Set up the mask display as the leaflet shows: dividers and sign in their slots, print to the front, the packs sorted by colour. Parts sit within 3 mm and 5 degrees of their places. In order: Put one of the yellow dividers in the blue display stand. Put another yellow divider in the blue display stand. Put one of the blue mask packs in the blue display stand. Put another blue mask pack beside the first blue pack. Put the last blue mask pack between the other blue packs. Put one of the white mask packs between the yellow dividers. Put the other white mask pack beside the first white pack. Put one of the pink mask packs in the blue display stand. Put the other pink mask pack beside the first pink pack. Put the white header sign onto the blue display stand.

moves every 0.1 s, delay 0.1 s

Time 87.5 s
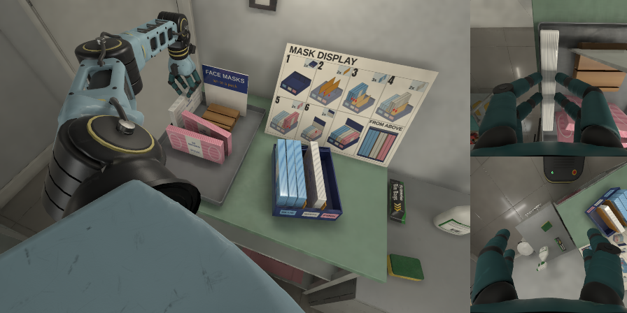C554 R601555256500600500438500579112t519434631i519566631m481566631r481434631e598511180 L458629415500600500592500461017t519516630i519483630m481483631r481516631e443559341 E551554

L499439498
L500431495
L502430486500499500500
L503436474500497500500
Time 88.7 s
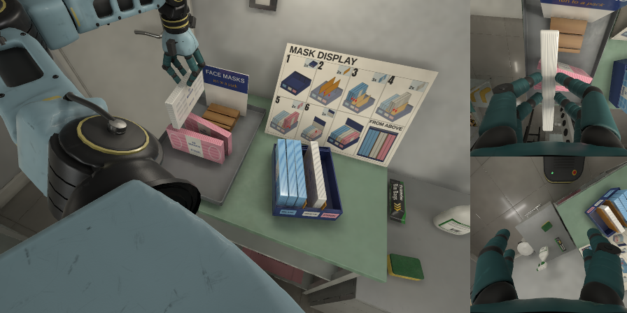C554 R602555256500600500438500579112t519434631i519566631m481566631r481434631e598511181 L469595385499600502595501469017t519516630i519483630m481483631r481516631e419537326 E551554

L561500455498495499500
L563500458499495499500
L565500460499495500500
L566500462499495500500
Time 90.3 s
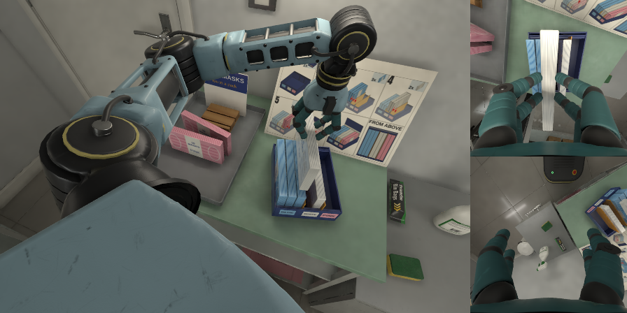C554 R601555256500600500438500579112t519434631i519566631m481566631r481434631e597511180 L548599338499600500599501490017t519516630i519483630m481483631r481516631e473561345 E551554

hold
hold
hold
hold
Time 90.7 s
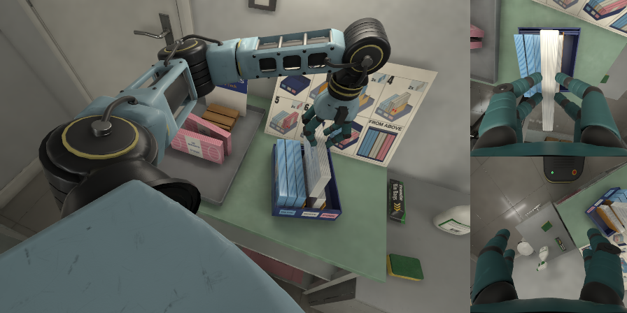C554 R601555256500600500438500579112t519434631i519566631m481566631r481434631e598511180 L552601336499600500600501491017t519516630i519483630m481483631r481516631e477562344 E551554

hold
hold
L499500500
hold
L499500501
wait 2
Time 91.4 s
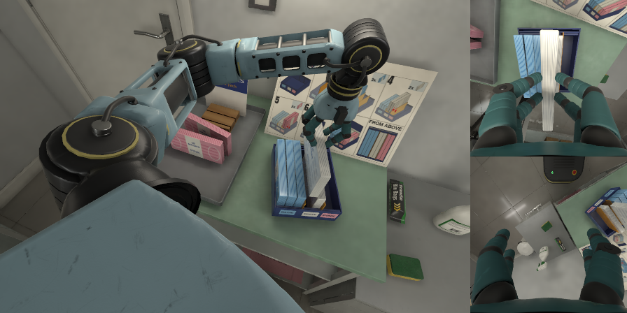C554 R601555256500600500438500579112t519434631i519566631m481566631r481434631e598511180 L552602337500600500600500491017t519516630i519483630m481483631r481516631e477562344 E551554

L499499499
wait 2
L499502499500499500500
L499505499
L499509499
L499514499
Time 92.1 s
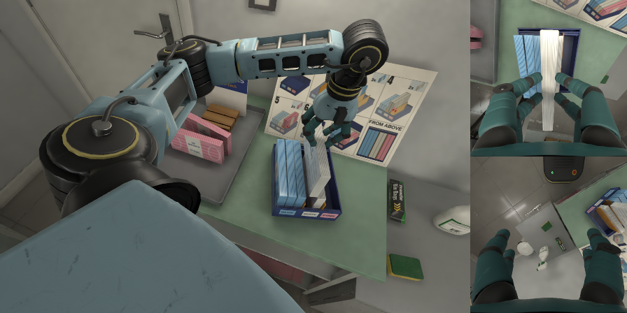C554 R601555256500600500438500579112t519434631i519566631m481566631r481434631e598511180 L552602337500600500600500491017t519516630i519483630m481483631r481516631e477562344 E551554

L499524498
L499535498
L499542499
L499545499
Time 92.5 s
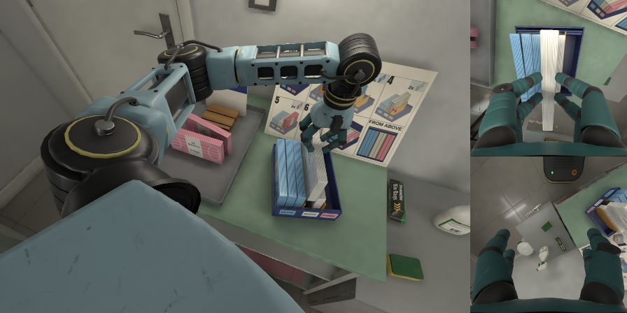C554 R601555256500600500438500579112t519434631i519566631m481566631r481434631e598511180 L552611336499600500600501491017t519516630i519483630m481483631r481516631e476565343 E551554

L498541499
L498534499
L498522499
hold
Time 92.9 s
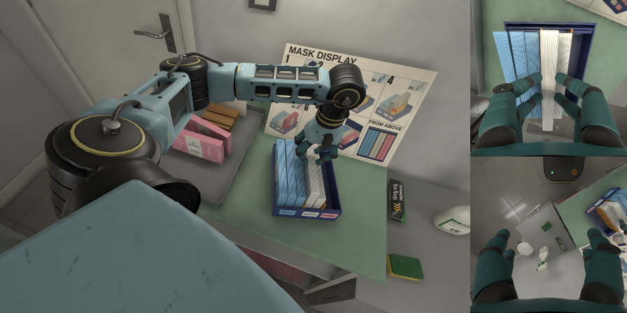C554 R601555256500600500438500579112t519434631i519566631m481566631r481434631e598511180 L552622336499600500600501491017t519516630i519483630m481483631r481516631e475569342 E551554

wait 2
Lt500492497m500515494r500484493
hold
Lt500494498i500511496m500512496r500488495
Lt500498500i500504499m500504499r500496499
